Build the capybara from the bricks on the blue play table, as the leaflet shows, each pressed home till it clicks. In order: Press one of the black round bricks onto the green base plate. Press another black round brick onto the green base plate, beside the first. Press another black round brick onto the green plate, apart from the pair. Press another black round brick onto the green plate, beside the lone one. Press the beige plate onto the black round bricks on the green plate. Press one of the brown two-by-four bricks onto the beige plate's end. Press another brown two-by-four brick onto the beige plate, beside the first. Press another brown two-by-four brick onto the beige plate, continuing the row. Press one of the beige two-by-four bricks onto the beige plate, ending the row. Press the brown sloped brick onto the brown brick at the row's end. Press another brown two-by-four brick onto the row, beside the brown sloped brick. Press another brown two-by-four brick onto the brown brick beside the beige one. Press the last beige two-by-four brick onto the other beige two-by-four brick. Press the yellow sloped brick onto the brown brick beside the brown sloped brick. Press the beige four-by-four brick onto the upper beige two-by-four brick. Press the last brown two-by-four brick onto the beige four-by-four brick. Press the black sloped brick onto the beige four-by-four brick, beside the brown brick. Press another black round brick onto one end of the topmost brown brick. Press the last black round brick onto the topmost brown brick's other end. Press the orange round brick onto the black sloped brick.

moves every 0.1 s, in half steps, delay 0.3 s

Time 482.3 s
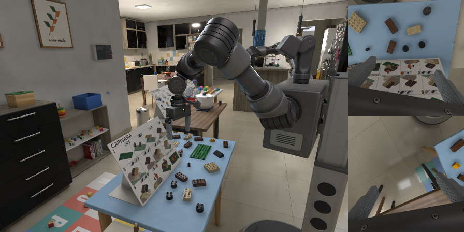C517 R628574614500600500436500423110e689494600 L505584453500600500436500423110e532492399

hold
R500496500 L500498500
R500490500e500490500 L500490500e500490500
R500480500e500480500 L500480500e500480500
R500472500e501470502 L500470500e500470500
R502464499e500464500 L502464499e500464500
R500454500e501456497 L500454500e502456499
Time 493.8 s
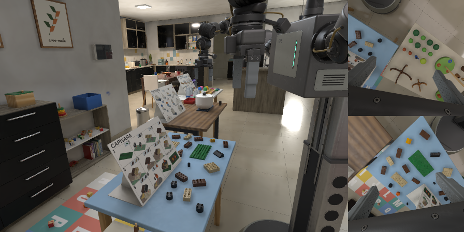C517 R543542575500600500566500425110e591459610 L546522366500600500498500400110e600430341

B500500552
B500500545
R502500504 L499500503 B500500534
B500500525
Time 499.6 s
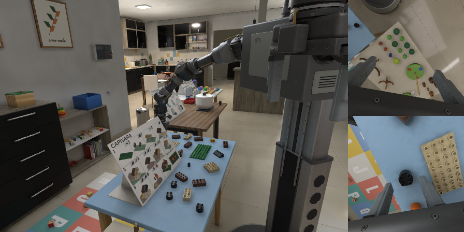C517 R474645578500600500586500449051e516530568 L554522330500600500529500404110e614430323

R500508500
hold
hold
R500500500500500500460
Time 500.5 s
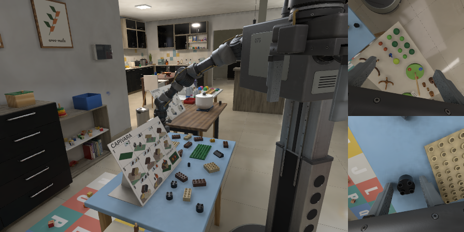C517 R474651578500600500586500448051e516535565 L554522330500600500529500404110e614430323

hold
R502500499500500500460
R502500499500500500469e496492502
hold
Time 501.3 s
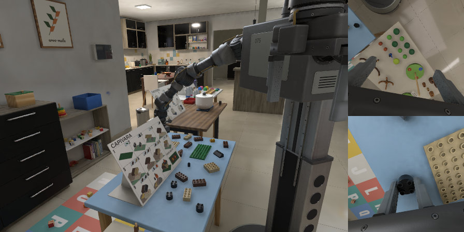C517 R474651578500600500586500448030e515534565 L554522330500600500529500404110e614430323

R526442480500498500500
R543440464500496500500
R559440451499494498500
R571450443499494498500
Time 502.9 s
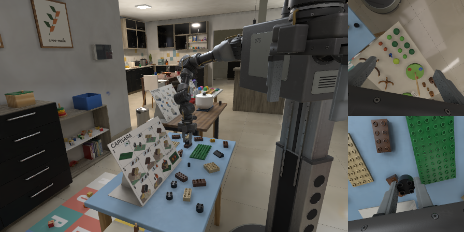C517 R522636538500600500592500460030e522521581 L554522330500600500529500404110e614430323

R512534493
R502520499
R500506500
hold
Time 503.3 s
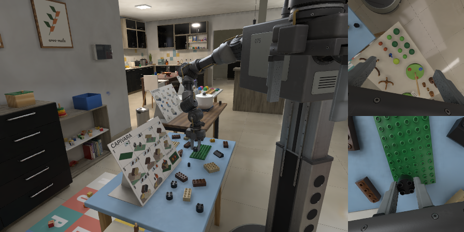C517 R530644531500600500592500462030e522530576 L554522330500600500529500404110e614430323

hold
R499508498
R498516496
R498516496
R497510499
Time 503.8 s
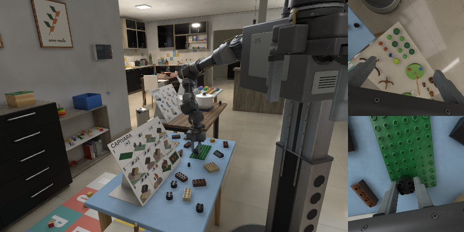C517 R530646531500600500592500462030e522531575 L554522330500600500529500404110e614430323

R500510500
R500510500
R501512502
R501516502
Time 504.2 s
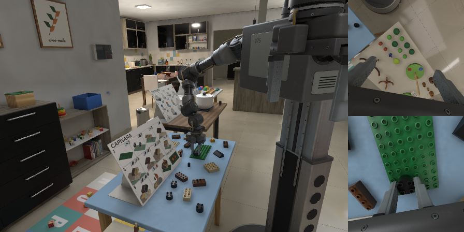C517 R530649530500600500592500462030e521533574 L554522330500600500529500404110e614430323

R500514500
hold
R500508500
R501504502
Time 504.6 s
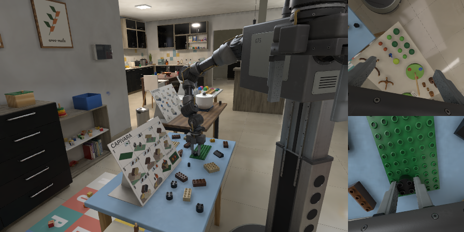C517 R530650530500600500592500462030e522533574 L554522330500600500529500404110e614430323

R501502502
hold
hold
R500502500500500500512
hold
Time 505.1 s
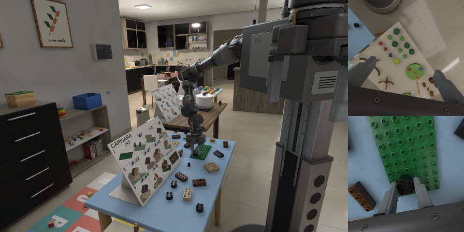C517 R530650530500600500592500462030e522533574 L554522330500600500529500404110e614430323

hold
hold
R500496500
R500474500
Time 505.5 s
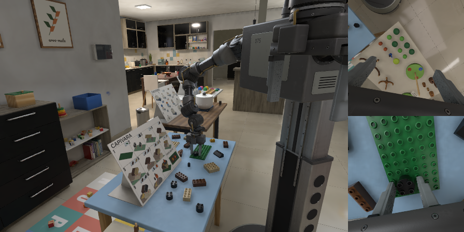C517 R530650530500600500592500462042e522533574 L554522330500600500529500404110e614430323

R498456496
R492458477500496500500
R481474451500494500509e468494466
R472490425500490500500e454508433
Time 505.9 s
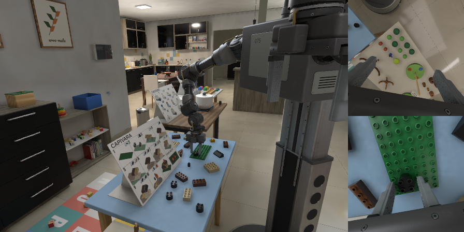C517 R530645530500600500592500462042e522531575 L554522330500600500529500404110e614430323

R464498407500488500500
R459498396500488500500
R461496395502488499500
R462492397500488500500
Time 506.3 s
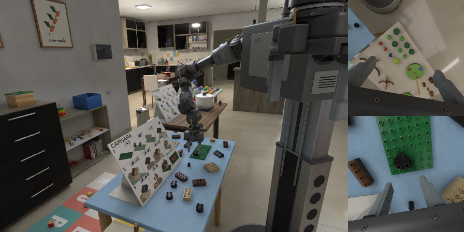C517 R524642516499600499595500468051e513531564 L554522330500600500529500404110e614430323

R463492398500488500500e464502400
R461494399500488500500
R460494397500488500500
R460496397500488500500
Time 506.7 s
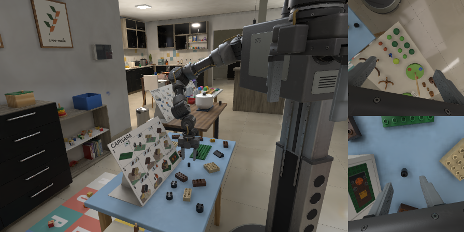C517 R516640494500600500597500477051e505534543 L554522330500600500529500404110e614430323

R460496397500488500500
R462498397500488500500e493496394
R463498398500488500500
R460496397501488502500
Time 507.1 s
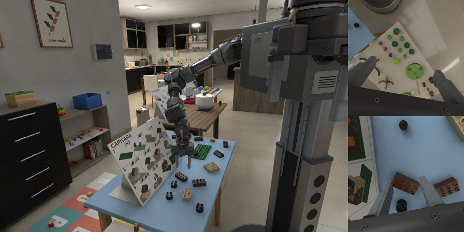C517 R507640472500600500599500485051e501534522 L554522330500600500529500404110e614430323

R461494399501488502500
R464492407498488501500
R470492419498490501500
R477500442501492502500
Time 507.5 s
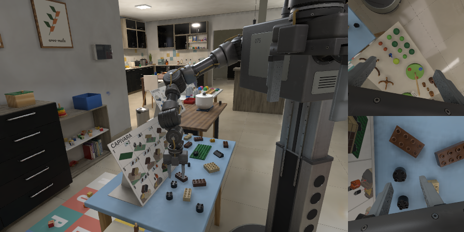C517 R499639453500600500600500493051e501534505 L554522330500600500529500404110e614430323

R487510464
R494510485
R498504496498500501500
hold
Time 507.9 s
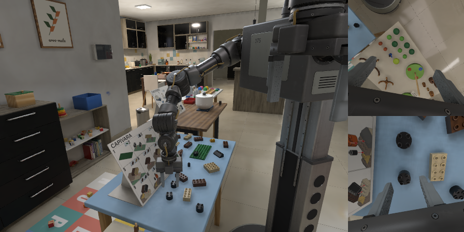C517 R493639437500600500600500500051e506534485 L554522330500600500529500404110e614430323

hold
R498522501
R496544502
R498550501
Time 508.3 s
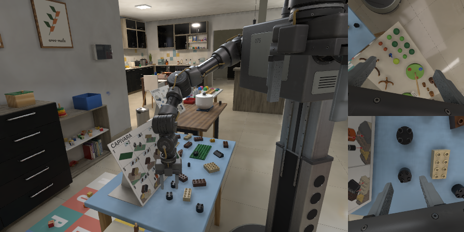C517 R493640437500600500600500500051e507534485 L554522330500600500529500404110e614430323

R497540499
R498528501
R501518502
hold
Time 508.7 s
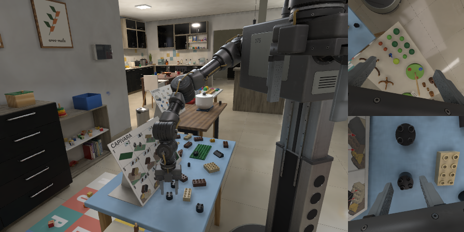C517 R492649437500600500600500500051e512540480 L554522330500600500529500404110e614430323

R500502500
hold
R500500500500500500460
R500500500500500500460
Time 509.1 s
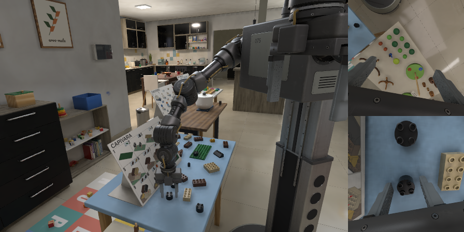C517 R492651437500600500600500500051e514542479 L554522330500600500529500404110e614430323

R500500500500500500460
R500500500500500500460
R500500500500500500469
hold
R501496502
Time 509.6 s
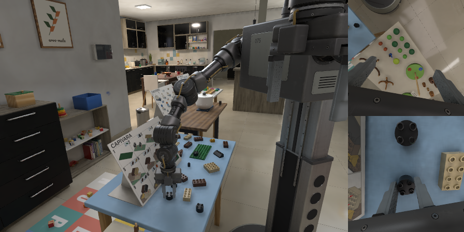C517 R492651437500600500600500500030e514542479 L554522330500600500529500404110e614430323

R501476502
R502454504
R507440517500494500500e454452539
R518438536502488499500
R527438558501480497500
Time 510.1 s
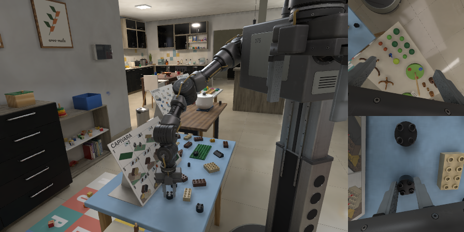C517 R492648437500600500600500500030e510539483 L554522330500600500529500404110e614430323

R537440576501472497500
R542448588499468498500
R545462594500466500500
R546484598502464499500
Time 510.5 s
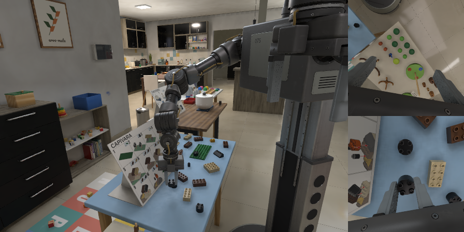C517 R497635446500600500599500511030e500528498 L554522330500600500529500404110e614430323

R549502599501462497500e492488577
R549518599501462497500
R546526598500464500500
R547526595500464500500
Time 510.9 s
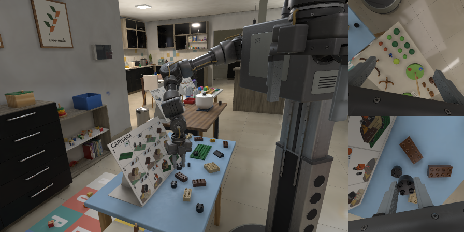C517 R506628465499600500593501536030e496524517 L554522330500600500529500404110e614430323

R548520597500464500500e518516588
R549514599500464500500e528520599
R549510599500464500500e534516603
R548510597500464500500e543516605
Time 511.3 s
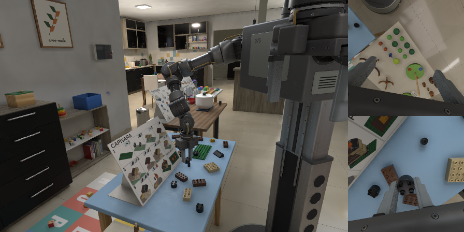C517 R517633486500600500580500560030e499526534 L554522330500600500529500404110e614430323

R548514597499464498500e549510603
R547514595500464500500e557508606
R545512594500466500500e564504603
R538512579500472500500e556498585
